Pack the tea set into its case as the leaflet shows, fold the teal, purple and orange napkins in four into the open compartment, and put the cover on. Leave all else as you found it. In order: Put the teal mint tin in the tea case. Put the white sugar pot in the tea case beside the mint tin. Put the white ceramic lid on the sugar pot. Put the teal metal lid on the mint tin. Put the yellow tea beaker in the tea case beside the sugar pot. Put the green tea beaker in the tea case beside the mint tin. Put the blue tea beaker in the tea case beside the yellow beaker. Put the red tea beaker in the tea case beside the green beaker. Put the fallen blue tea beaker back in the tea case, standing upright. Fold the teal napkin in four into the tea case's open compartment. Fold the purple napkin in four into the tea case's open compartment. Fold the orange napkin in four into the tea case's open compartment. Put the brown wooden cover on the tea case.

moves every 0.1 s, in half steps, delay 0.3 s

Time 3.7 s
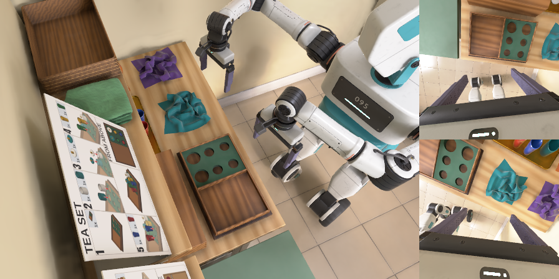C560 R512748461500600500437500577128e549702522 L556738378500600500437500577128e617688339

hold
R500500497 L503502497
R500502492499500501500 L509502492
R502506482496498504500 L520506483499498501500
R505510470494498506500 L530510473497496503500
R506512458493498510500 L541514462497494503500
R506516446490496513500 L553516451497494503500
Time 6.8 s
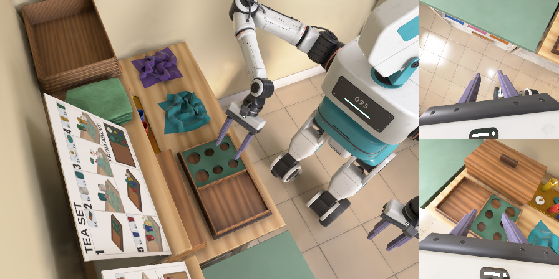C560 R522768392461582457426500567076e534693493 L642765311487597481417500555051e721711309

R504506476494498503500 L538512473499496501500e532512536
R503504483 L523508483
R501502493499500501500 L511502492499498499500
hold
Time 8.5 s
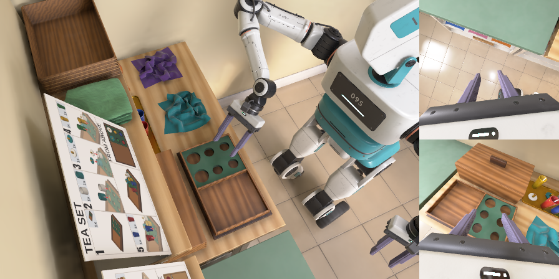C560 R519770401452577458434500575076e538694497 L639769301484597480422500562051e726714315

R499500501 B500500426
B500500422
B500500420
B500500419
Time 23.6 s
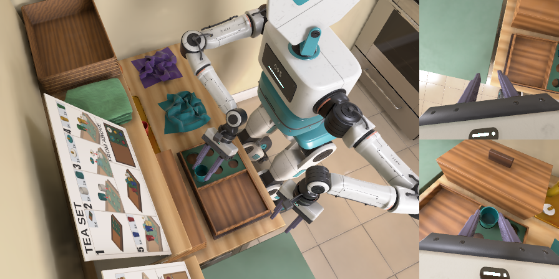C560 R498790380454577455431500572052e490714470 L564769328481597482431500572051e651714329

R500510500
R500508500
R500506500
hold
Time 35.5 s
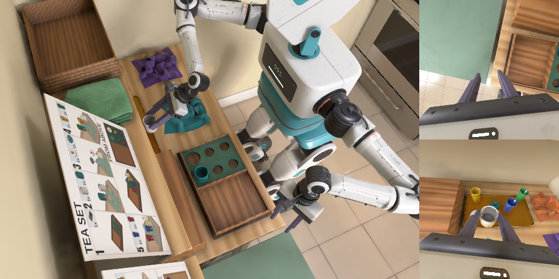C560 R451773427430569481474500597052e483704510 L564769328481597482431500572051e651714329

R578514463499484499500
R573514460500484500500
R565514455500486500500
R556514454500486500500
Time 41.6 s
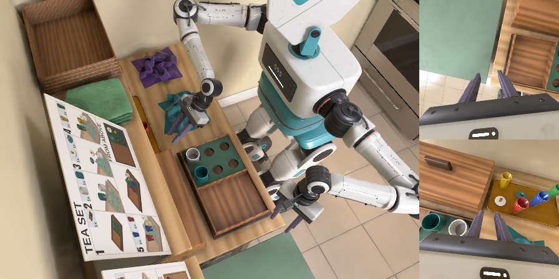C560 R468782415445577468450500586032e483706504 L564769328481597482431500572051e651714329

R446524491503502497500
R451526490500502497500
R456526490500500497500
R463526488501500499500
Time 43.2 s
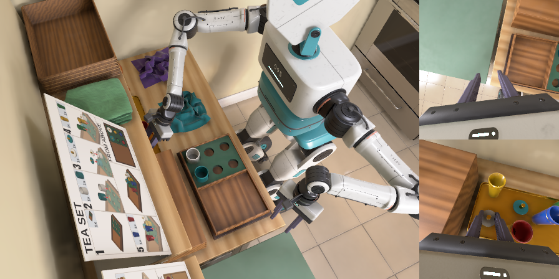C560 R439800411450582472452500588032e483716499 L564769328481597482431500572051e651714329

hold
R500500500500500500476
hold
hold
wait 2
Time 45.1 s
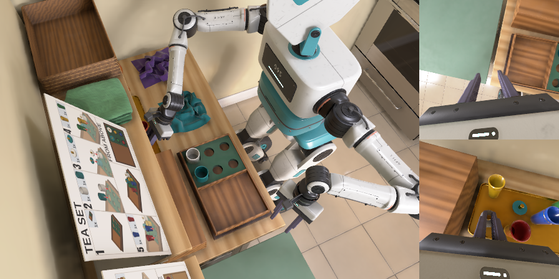C560 R440798411450582472452500588013e483715499 L564769328481597482431500572051e651714329

R542460515
R549460513
R556466509
R561472502500498500500
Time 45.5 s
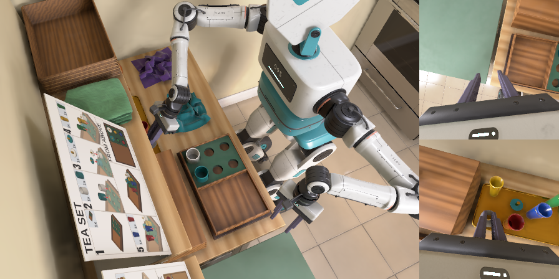C560 R447789414450582472452500587013e483711503 L564769328481597482431500572051e651714329

R568478495500496500500
R572482488501496499500e502480482
R574486484501496499500
R571488478500496500500
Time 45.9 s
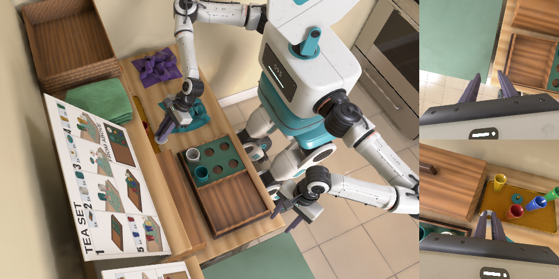C560 R459782415450582472451500587013e483706506 L564769328481597482431500572051e651714329

R565492475500494500500
R558496471
R550500465500496497500
R543504464499496499500
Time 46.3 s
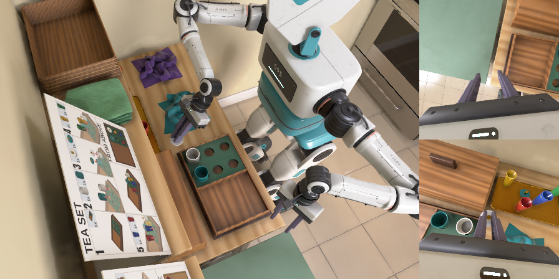C560 R475779411451582470448500585013e483703500 L564769328481597482431500572051e651714329

R536508468500496500500
R529510472
R520512480
R513512487
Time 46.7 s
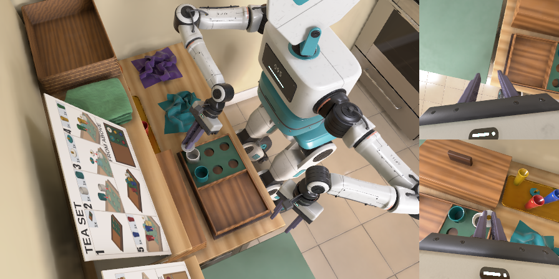C560 R485779404452582469445500584013e485703491 L564769328481597482431500572051e651714329

R507508493
R503506497500498500500
hold
hold
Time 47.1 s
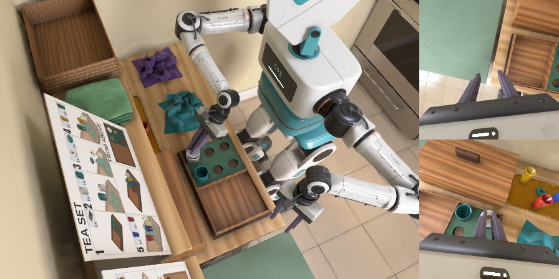C560 R489782400452582469445500583013e486705484 L564769328481597482431500572051e651714329

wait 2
R499500499
R497502500
R497506500
R497508500
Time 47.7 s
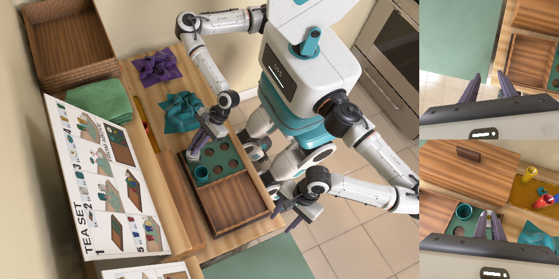C560 R490782400453582468444500583013e486706484 L564769328481597482431500572051e651714329

R500508500
R500508500
R500508500
R500508500
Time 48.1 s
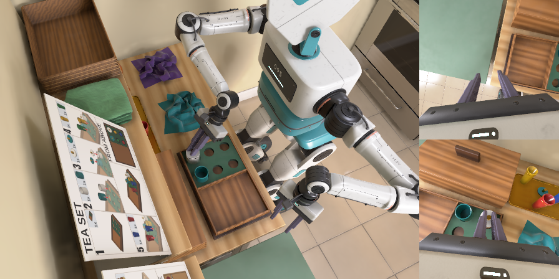C560 R489783400453582468444500583013e486706484 L564769328481597482431500572051e651714329

R500508500
R500508500
hold
R500502500
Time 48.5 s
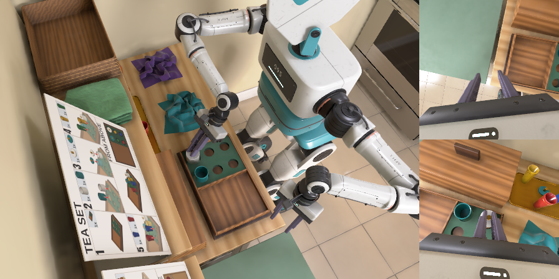C560 R489785400453582468444500583013e486707484 L564769328481597482431500572051e651714329

hold
hold
R500502500500500500515
hold
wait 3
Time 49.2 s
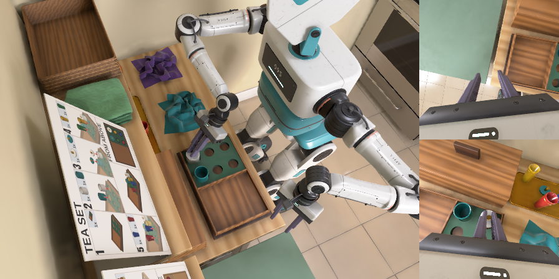C560 R489786400453582468444500583013e486708483 L564769328481597482431500572051e651714329

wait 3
R501498501
R501494501
R503486503
R501480504
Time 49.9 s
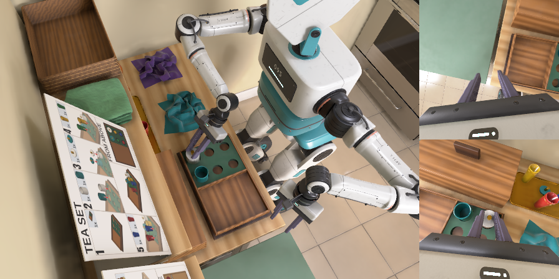C560 R489786400452582468444500583028e486708483 L564769328481597482431500572051e651714329

R494476508500502500500
R484476515500504500500
R470478524500506500500
R454482531500508500500
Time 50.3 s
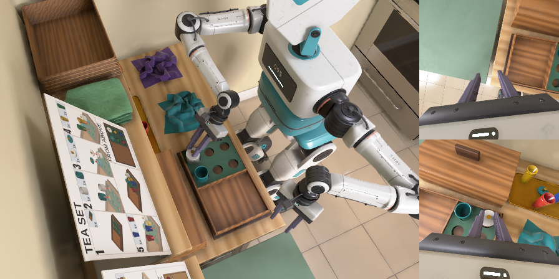C560 R489783401452582468444500583028e486706484 L564769328481597482431500572051e651714329

R439488535500510500500
R430492538500512500500
R426494542500512500500
R426494542500512500500
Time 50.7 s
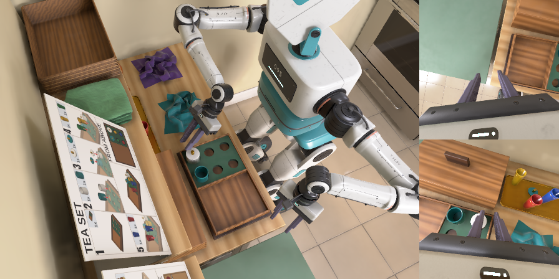C560 R482779406451582470449500586028e485703491 L564769328481597482431500572051e651714329

R425496540500512500500
R425498537500514500500
R423500533500514500500
R422504532501514501500
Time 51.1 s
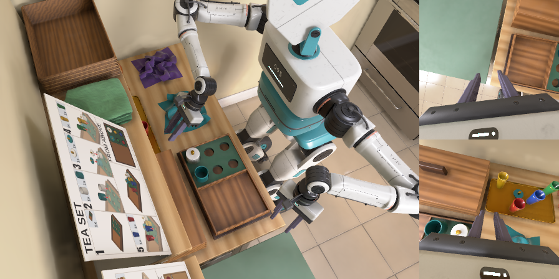C560 R466777415449582475457500590028e483703501 L564769328481597482431500572051e651714329

R422506529501516501500
R422508526500516500500
R423510525499514501500
R428512523499514501500
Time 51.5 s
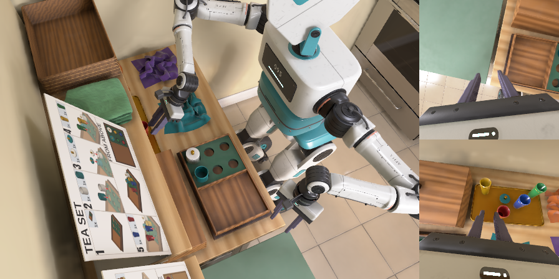C560 R449778422446582481466500594028e483704508 L564769328481597482431500572051e651714329

R435520519500512500500
R445528512500508500500
R455534508
R463540502
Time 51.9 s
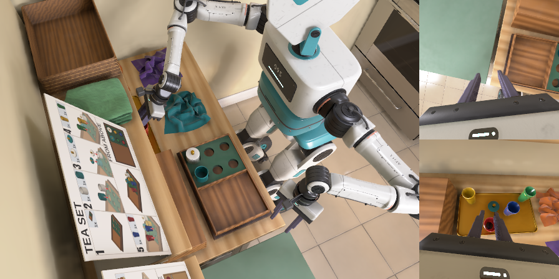C560 R432780428445582487477500597028e483706509 L564769328481597482431500572051e651714329

R469540500
R473540498
R476536498
R482532498
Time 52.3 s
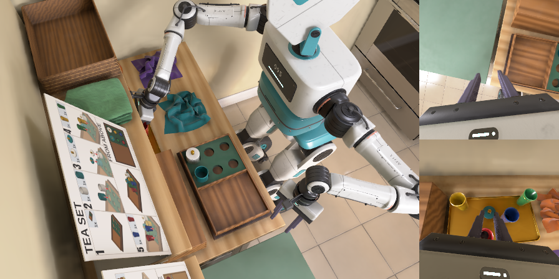C560 R423788429444582488479500598028e483711506 L564769328481597482431500572051e651714329

R483528497
R486524497
R489520497
R492516497
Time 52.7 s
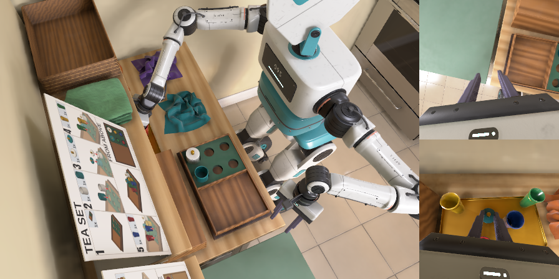C560 R418796429444582488479500598028e483716503 L564769328481597482431500572051e651714329

R493512499
R496508499
hold
hold
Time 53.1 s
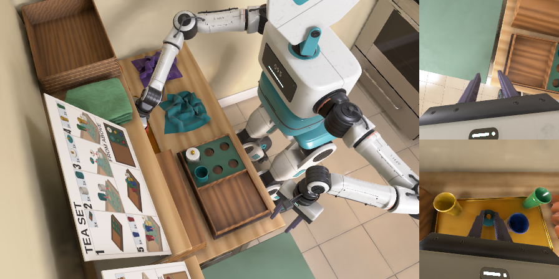C560 R416800428444582488479500598028e483719500 L564769328481597482431500572051e651714329

hold
R500500500500500500481
hold
hold
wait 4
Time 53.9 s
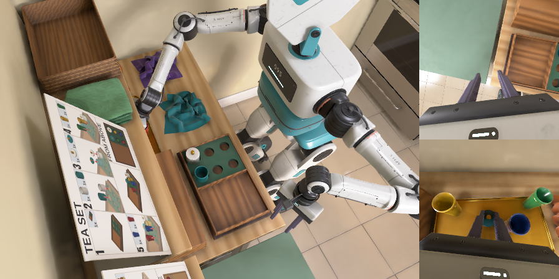C560 R415801428444582488479500598027e483719500 L564769328481597482431500572051e651714329

R500500500500500500496
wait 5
R500498500
R500494500
R501484499
R501478499
R501470499
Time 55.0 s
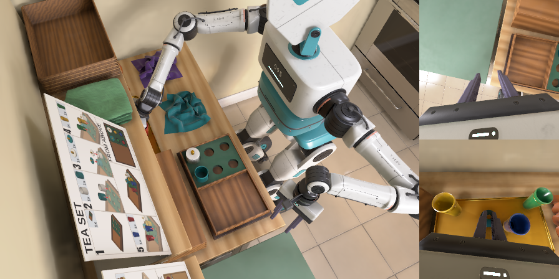C560 R415800428444582488479500598013e483719500 L564769328481597482431500572051e651714329

R503464500
R507462499501502501500e499472501
R510460499
R516460496
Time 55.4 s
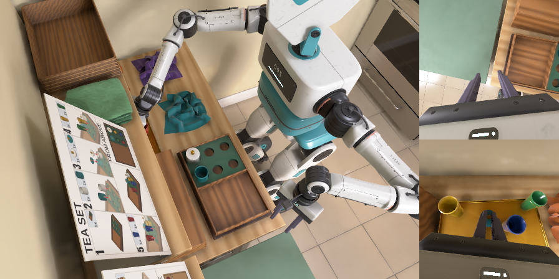C560 R416795428444582488479500598013e483717501 L564769328481597482431500572051e651714329

R523460497
R534464497500498500500
R542468498500494500500
R551474498500494500500
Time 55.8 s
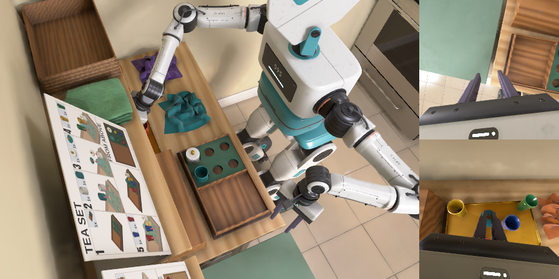C560 R418786427443582489480500598013e483711502 L564769328481597482431500572051e651714329

R561482499501492499500
R568486498501490499500
R572490494499490499500
R572492488500490500500
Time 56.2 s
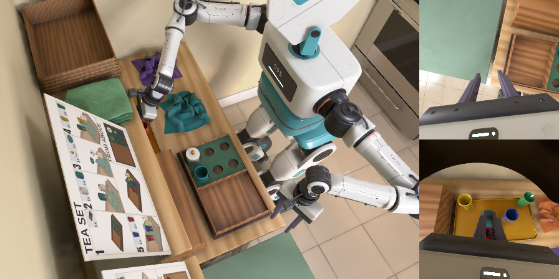C560 R428780427444581487476500597013e483707506 L564769328481597482431500572051e651714329

R574494481501488499500
R577496472501488499500
R577496464500488500500
R577496458500488500500
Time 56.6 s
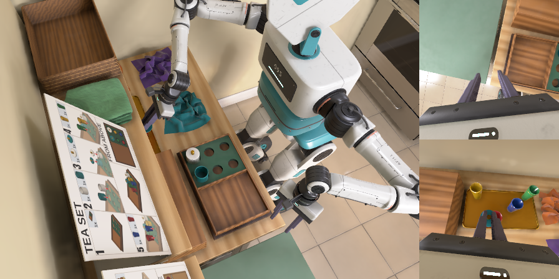C560 R444778425445582482469500595013e483704510 L564769328481597482431500572051e651714329

R577498455499488499500
R577498455500486500500
R575498457500486500500
R574498455500488500500e506490449
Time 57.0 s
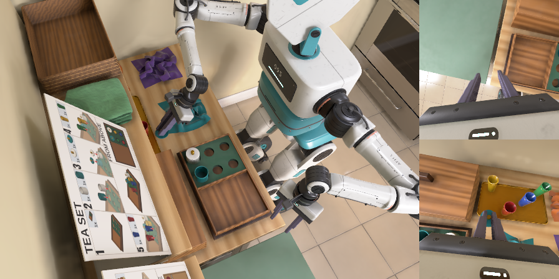C560 R461777417447582477460500592013e483703505 L564769328481597482431500572051e651714329

R573498454500488497500
R564498451501486499500
R557500450500486500500
R549502447499486499500
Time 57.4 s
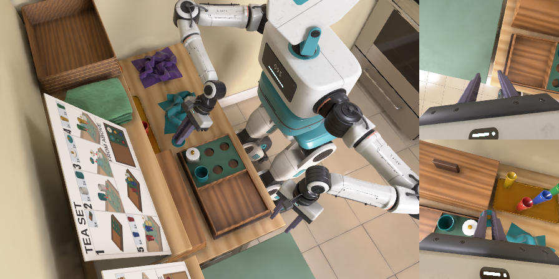C560 R477776407449582472451500587013e484702495 L564769328481597482431500572051e651714329

R542504442499486499500
R536506442500486500500
R532506447499486501500
R527508454499488501500
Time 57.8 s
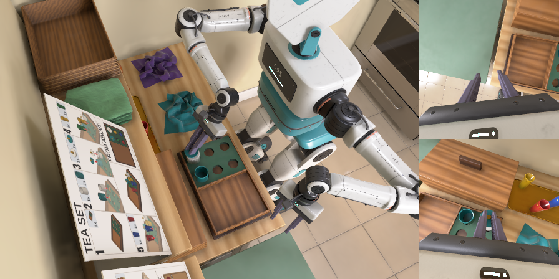C560 R489776396453582467443500582013e486702483 L564769328481597482431500572051e651714329

R522510462499490499500
R516514470499494499500
R510518479500496500500
R507518487
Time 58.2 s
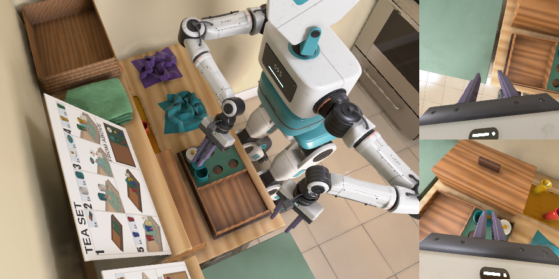C560 R496778385456582463435500576013e490703474 L564769328481597482431500572051e651714329

R503514492
R501510496
R503506497
R501502499
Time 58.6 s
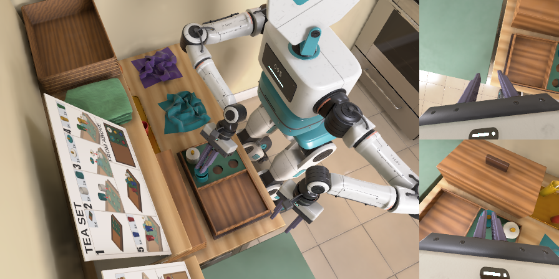C560 R498782381457582462433500575013e491706470 L564769328481597482431500572051e651714329

hold
hold
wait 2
R500502500
R500504503
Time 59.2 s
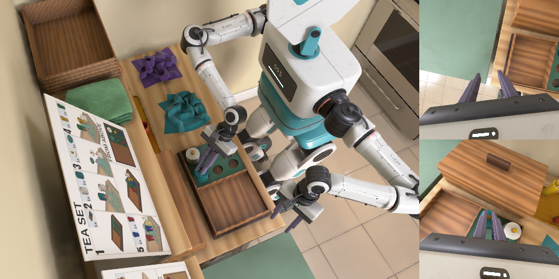C560 R498783380457582462433500575013e492707469 L564769328481597482431500572051e651714329

R500506503
R500508500
R500508500
R500508500
R500506500
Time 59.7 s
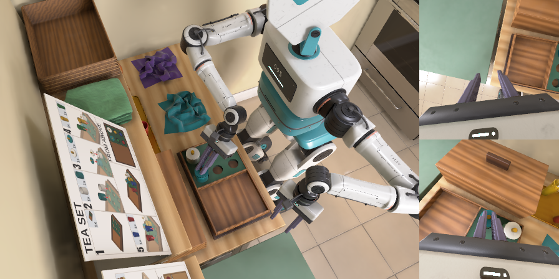C560 R498784380457582462433500575013e491707469 L564769328481597482431500572051e651714329

R500510500
R500510500
R500500500
hold
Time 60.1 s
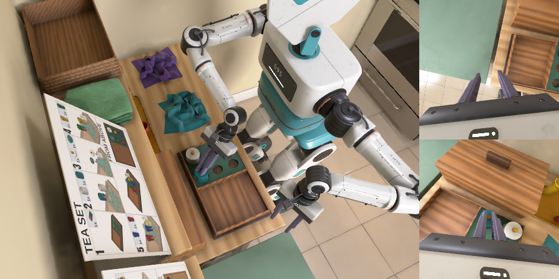C560 R498785380457582462433500575013e492708469 L564769328481597482431500572051e651714329

hold
hold
hold
hold
hold
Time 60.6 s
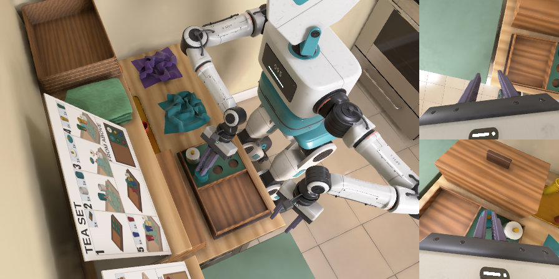C560 R498785380457582462433500575013e492708469 L564769328481597482431500572051e651714329

R500500500
hold
R501502501
hold
R501504501
R500506500
hold
R501508501
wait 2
R500508500501500499490
